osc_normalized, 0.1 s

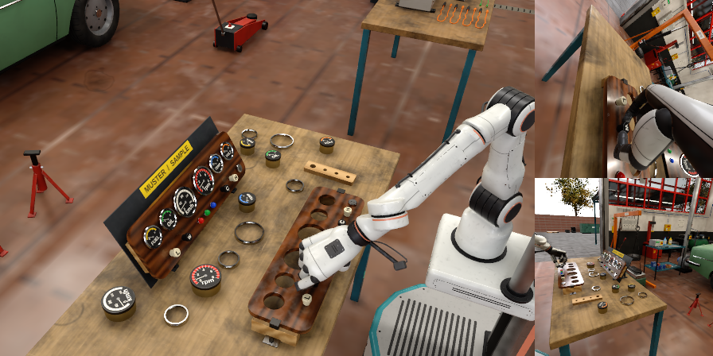R 464 468 66, 30 -23 -93, 59 81 -1, 7, tips 23 45 155, 25 84 157, 9 64 89, -15 61 79, -31 60 72. Base. Camera 256 1338 1114, 29 -73 -62, -92 -39 3

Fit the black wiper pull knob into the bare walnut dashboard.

[-0.001, -0.001, -0.005, 0.000, -0.001, -0.055, 1.00, 0.000, 0.000, 0.000, 0.000, 0.000, 0.000, 0.000, 0.000, 0.000, 0.000, 0.000, 0.000, 0.000, 0.000, 0.000, 0.000, 0.000, 0.000]
